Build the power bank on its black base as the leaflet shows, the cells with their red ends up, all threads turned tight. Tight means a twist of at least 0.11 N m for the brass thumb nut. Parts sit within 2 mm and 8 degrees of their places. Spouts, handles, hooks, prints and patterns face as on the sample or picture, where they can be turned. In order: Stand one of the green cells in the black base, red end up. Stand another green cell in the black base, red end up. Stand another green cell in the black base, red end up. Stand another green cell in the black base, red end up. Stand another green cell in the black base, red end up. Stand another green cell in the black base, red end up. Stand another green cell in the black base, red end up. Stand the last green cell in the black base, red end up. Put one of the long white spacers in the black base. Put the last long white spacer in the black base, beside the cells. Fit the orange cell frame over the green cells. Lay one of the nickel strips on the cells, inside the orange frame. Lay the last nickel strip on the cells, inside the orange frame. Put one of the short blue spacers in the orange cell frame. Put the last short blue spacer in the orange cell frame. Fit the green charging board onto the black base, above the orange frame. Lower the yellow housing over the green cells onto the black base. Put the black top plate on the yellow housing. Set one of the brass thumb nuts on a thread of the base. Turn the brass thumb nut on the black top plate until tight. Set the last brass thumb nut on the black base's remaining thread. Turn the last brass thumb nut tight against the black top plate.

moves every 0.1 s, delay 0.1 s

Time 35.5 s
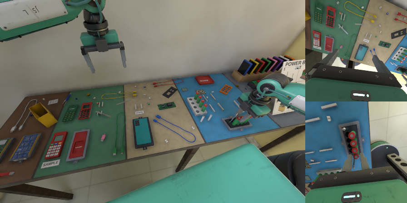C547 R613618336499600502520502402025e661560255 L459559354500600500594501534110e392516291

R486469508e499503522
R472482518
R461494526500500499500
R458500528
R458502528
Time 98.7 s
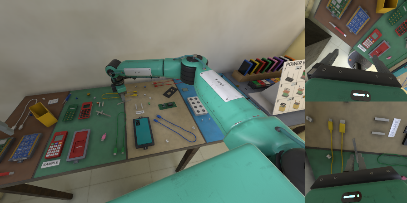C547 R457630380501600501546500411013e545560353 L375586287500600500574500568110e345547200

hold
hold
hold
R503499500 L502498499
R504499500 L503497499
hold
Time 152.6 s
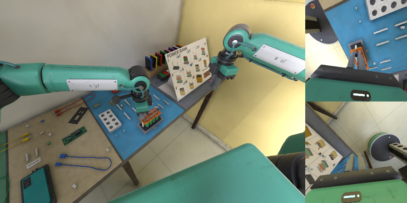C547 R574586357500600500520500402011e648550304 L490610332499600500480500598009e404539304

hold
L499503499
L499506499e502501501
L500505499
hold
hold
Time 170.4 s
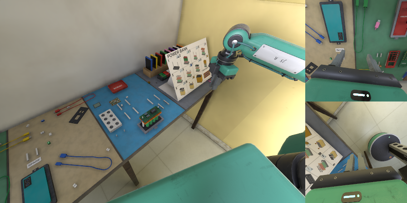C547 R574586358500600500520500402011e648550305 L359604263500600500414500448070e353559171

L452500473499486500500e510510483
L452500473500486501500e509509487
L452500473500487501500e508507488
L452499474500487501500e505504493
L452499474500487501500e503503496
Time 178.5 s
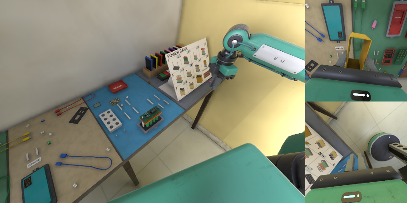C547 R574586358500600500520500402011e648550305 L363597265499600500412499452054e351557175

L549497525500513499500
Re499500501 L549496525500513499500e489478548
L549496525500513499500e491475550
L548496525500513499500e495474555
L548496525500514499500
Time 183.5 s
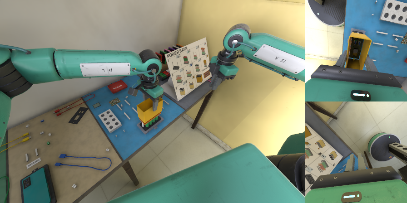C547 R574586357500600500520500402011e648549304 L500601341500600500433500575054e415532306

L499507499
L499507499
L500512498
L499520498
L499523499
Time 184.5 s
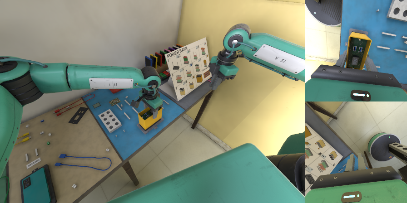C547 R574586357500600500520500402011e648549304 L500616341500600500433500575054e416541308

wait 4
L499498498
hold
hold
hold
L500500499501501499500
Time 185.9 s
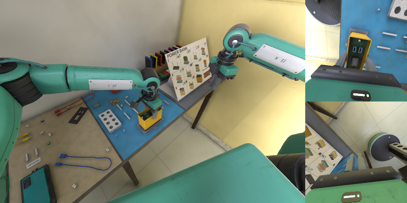C547 R574586357500600500520500402011e648549304 L500617341501600501434500575054e415541308

hold
L500499499
L499499499
L499500498
L499502498
L499504499
L500504499
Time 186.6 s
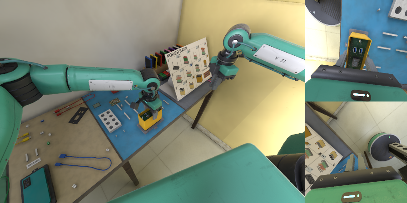C547 R574586357500600500520500402011e648549304 L500618340501600501434500575054e415541308

L500503499
hold
hold
L499500499500500500510
L499500499500500500507
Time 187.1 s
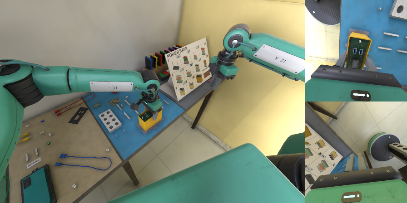C547 R574586357500600500520500402011e648549304 L500619341501600501434500575054e415542308

hold
hold
L500494498
L500485499
L499477499
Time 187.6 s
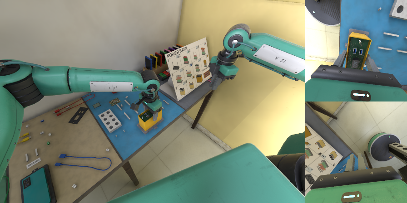C547 R574586357500600500520500402011e648549304 L500619341501600501434500575061e415542308

L499474499e501485498
L496471499e497482496
L491469500500498500500
L478476501500496500500
L462492503500493500500
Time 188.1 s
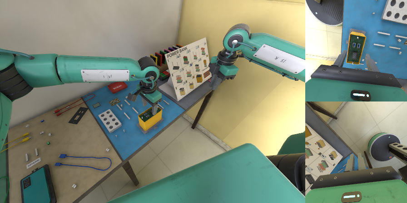C547 R574586357500600500520500402011e648549304 L498605341501600501433500574061e413534306

L450504505500491500507
L447508505500491500500
L448508505500491500500
L449508505499491500500
L448507506499490500500
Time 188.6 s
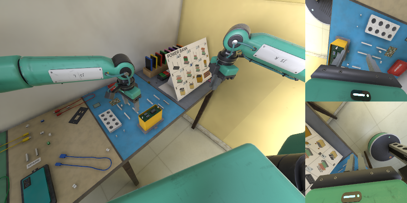C547 R574586357500600500520500402011e648549304 L474605344501600501423500564068e394534298

L448507506500490500500
L448508505500491501500
L448508505500491501500e475503480
L448507505500491500500e477502480
L448507505500491500500
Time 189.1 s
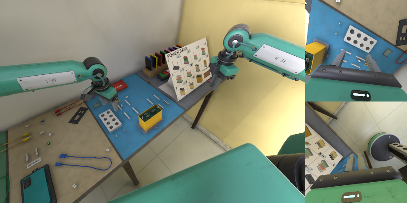C547 R574586357500600500520500402011e648549303 L446610347500600500413500549068e378537287

L448507505500491500500
L448508505500490501500
L448507506500490501500
L449507506500491500500
L449508505500491500500
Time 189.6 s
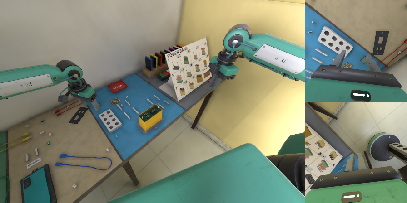C547 R575586358500600500520500402011e648549303 L419614350500600500406500533068e366540276

L450511505500491501500
L457517504500492501500
L469526503500494500500e497513498
L482528501e500513502
L493523500e501510502
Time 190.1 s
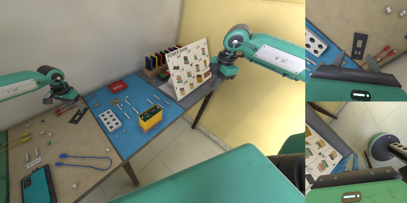C547 R575586358500600500520500402011e649549304 L395623353500600499402500518068e361546270

L499514499
L500505499
hold
hold
L500507498501499500500
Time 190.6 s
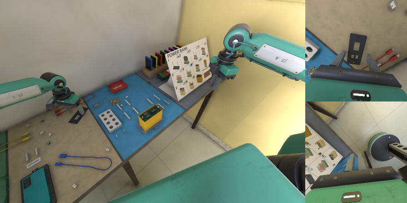C547 R575586357500600500520500402011e648549303 L393630353500600499402500518068e361549270

L500514497
L500514497
L500509498
hold
L500500499
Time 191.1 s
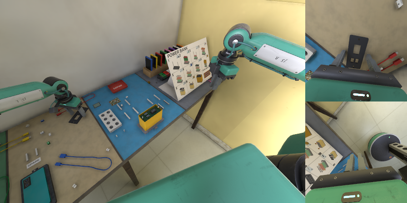C547 R575586358500600500520500402011e648549303 L394635352500600500401500517068e361551270

L500499499500500500495
hold
L500499499500500500495
hold
L500499499500500500495
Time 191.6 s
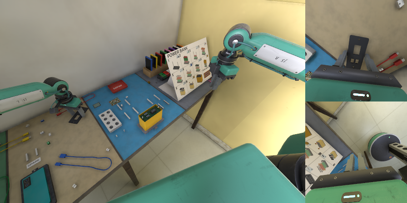C547 R575586358500600500520500402011e648549304 L394636352500600500401500517057e361551270

hold
L499499499500500500495
hold
hold
L500499499
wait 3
L500489499
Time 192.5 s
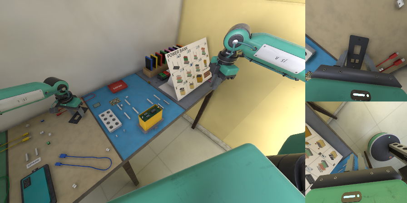C547 R575586358500600500520500402011e648549303 L394636353500600500401500517053e361551270

L500476499
L502464498501502500500
L506460497500506500500
L512467497500512500500
L516480498500516500500
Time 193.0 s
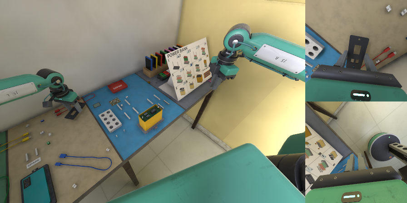C547 R575586357500600500520500402011e648549304 L395622352500600500402500521053e361546268

L518491497500518500500e505493506
L517494497500519500500
L518495496500519500500
L518497496500519500500
L518497497500518500500
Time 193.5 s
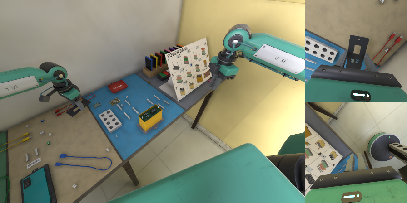C547 R575586358500600500520500402011e648549303 L404616351500600500414500552053e362542270

L518497497500518499500
L518496497500519499500
L518497496500519500500
L518497496500518500500
L517496497500518500500
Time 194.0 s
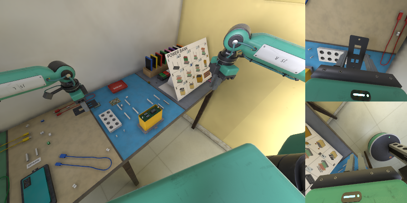C547 R575586358500600500520500402011e648549303 L414615350500600500438500578053e365542273

L517496497500518500500
L518496497500519500500
L518497497500519500500
L517497496500518500500
L517496496500518499500e507496507
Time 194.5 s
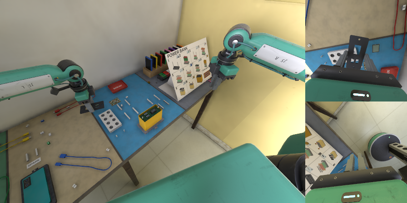C547 R575586358500600500520500402011e648549303 L424614349500600500468500595053e368542277

L517496497500518499500e508496508
L517496497500519500500
L518497496500519500500
L518497496500518500500
L517497496500518500500
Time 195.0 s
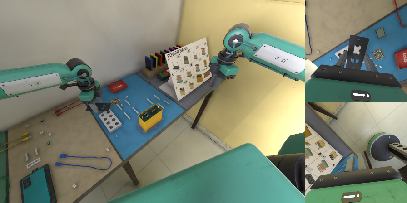C547 R575586358500600500520500402011e648549304 L433612348500600500502500600053e371540281

L518496497500519500500
L518496497500519499500
L518496496500518499500
L517497496501518500500
L517496497501518500500
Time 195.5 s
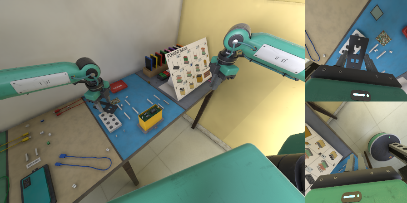C547 R574586357500600500520500402011e648549304 L443610347501600499536500593053e375541285

L518496497500518500500
L518496497500519500500
L517497496500519500500
L517497496500518500500e510498508
L517496497500518500500e512497509
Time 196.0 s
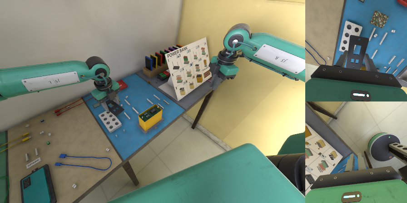C547 R574586357500600500520500402011e648549304 L453609346500600499566500575053e380541289

L518496497500519500500
L518497496500518500500
L518496496500518499500
L517496497500519499500
L517496497500519500500
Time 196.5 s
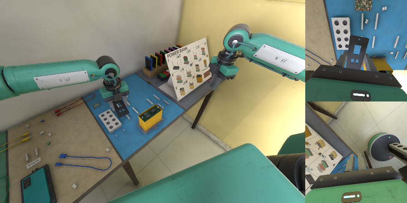C547 R574586357500600500520500402011e648549303 L463608345500600499588500548053e386540294

L517497496501518500500
L517496496501518500500
L517496496500518500500
L517496497500518500500
L518497497500519500500
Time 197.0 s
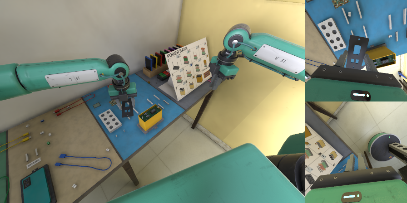C547 R574586357500600500520500402011e648549304 L472606344500600499599500515053e392540298

L518497497500519500500
L517497496500517500500
L510497497500510500500
L503498498500504499500
hold
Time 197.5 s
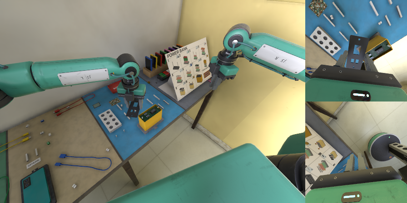C547 R574586357500600500520500402011e648549304 L481605343499600499599500485053e398541301

hold
L506498498500507500500e507497503
L514497497500515501500
L518496497501519501500
L518496497501519500500
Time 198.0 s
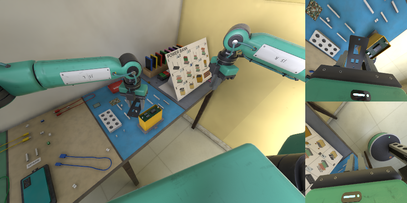C547 R574586357500600500520500402011e648549304 L484604342500600499597500474053e401540302

L517496496500518499500
L517497496500518500500
L518497496500519500500
L518497497500519500500
L517501497500517500500
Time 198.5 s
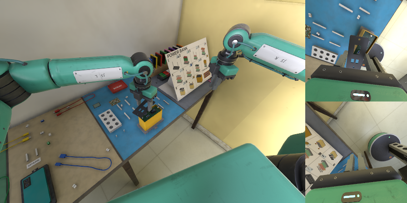C547 R574586357500600500520500402011e648549304 L494603341499600499581500442053e409540306

L514507497501515500500
L509513497501510499500
L503514498500504499500
L500509499
hold
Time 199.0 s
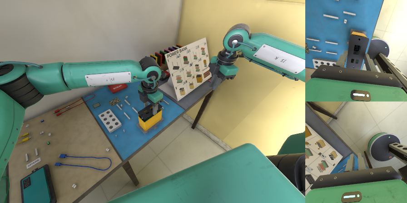C547 R574586357500600500520500402011e648549304 L500608341500600500567500425053e413544308

hold
hold
L499501498
L499504498501501499500
L499506499
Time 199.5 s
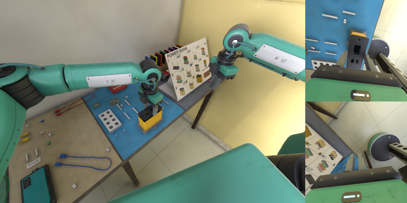C547 R574586357500600500520500402011e648549304 L500609340500600499567500425053e414545308

L499507499
L499506499
L499505499
hold
hold
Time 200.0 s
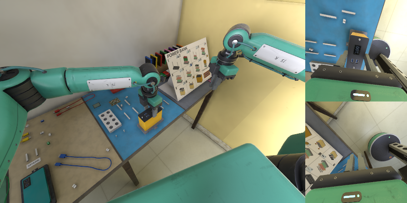C547 R574586357500600500520500402011e648549304 L500613341501600500566500425053e413547308

hold
L500500498500500500510
L500500498500500500508
hold
hold
L499493499
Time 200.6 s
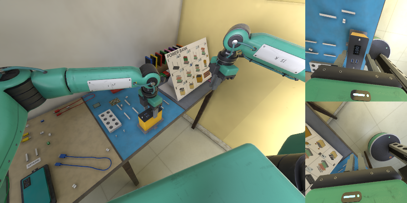C547 R574586357500600500520500402011e648549304 L500613340500600500566500425061e413547308

L499484499
L495476498500498500500
L486472495500494500500
L474478491500490500500
L463491489500486500500e467491486
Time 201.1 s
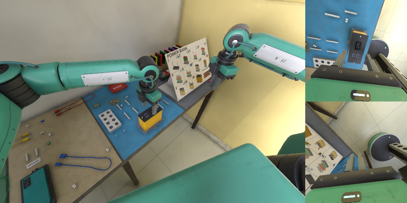C547 R574586357500600500520500402011e648549304 L497604340500600500569500428061e410542307

L456500487500482500500
L454503486500481500500
L454503486500482500495
L454502486499482500500
L454502486499481500495
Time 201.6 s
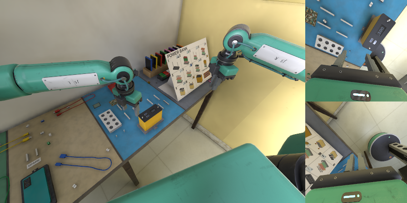C547 R574586357500600500520500402011e648549304 L475603333501600501588500452056e390540296

L454503486500481501500e465499472
L454503486500482501495e466499470
L455502486500482500500e467500468
L455503486499482500495
L454503486499482500500
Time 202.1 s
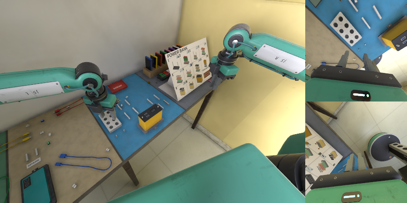C547 R574586358500600500520500402011e648549304 L451605326500600501599500485046e370540280

L454503486500481500495
L454503486500481500500
L455503486500482500496
L454503486500482501500e479501461
L454503486499482501500
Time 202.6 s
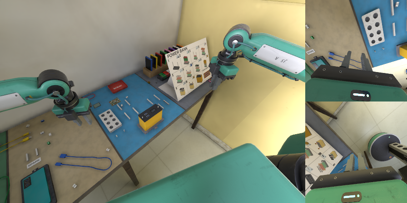C547 R575586358500600500520500402011e648549304 L427607319501600500598499519032e356543260

L455502486499482500500
L455502486500481500500
L454503486500481500500
L454503486500482500500
L454503486500482501500e492504465
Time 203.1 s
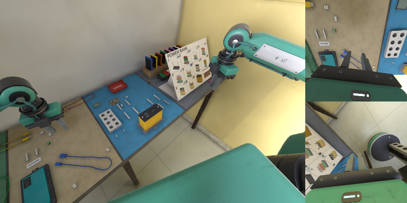C547 R575586358500600500520500402011e648549304 L402608312501600500585499552032e347545238

L455503486500482501500e494503467
L455503486500482500500e496504469
L455503486500481500500e497503469
L455502486500481500500
L455502487500482501500
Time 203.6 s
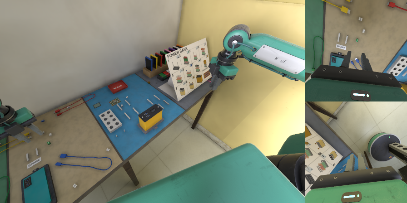C547 R575586358500600500520500402011e648549304 L378611305501600500563500578032e344548219

L455503486500482501500
L455503486500481500500
L455502486500482500500
L455502487500482501500
L455502487500482501500
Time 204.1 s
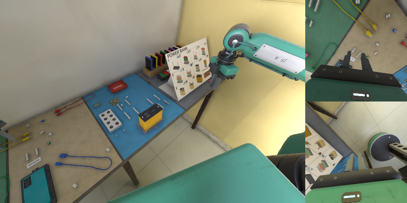C547 R575586358500600500520500402011e648549304 L354612298501600500533500594032e344550206

L455503486500481500500
L455503486500481500500
L455503486500482501500
L456502487500482501500e501499497
L456502487500482501500e501497500
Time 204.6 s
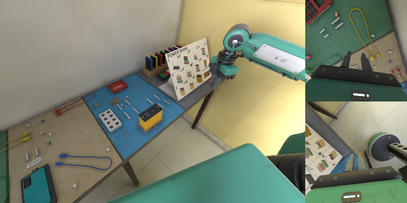C547 R575586358500600500520500402011e649549304 L329614291501600500499500600032e344552199

L455502487500482501500
L455502486500481500500
L456502486500481500500
L456503486500482501500
L456503487500482501500
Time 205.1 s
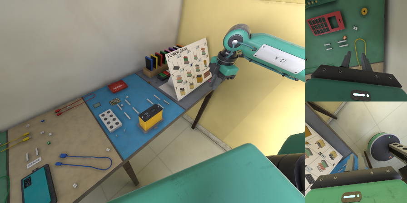C547 R575586358500600500520500402011e649549304 L305616283501600500464501593032e344552200

L466501489500486501500
L484500495500493501500
hold
hold
L501498499
